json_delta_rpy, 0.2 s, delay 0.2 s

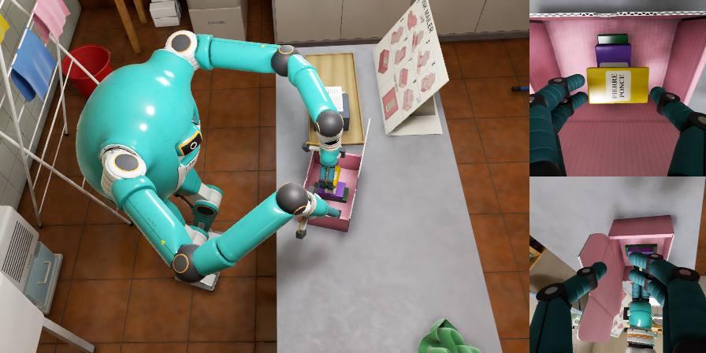R 604 -181 229, 24 41 -88, -97 13 -20, 25, tips 0 -22 146, 12 21 146, -12 21 147. L 591 17 112, 7 -1 -100, 5 100 0, 75, tips 0 47 145, 12 -45 146, -12 -44 147. Base. Camera 707 -810 1386, -21 51 -84, 96 27 -7

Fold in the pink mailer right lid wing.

{"right": {"position": {"x": 8.4, "y": 2.9, "z": 3.5}}, "left": {"position": {"x": 5.6, "y": 27.3, "z": 35.9}, "rotation": {"roll": -1.4, "pitch": -2.7, "yaw": -11.3}, "grip": 0.66}}
